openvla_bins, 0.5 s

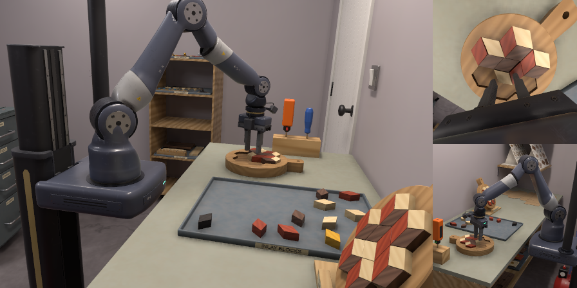R 131 16 1209, -4 96 27, 77 20 -61, 37. Base. Camera 404, 4 -96 -27

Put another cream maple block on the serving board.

152 141 58 127 157 136 101 128 128 128
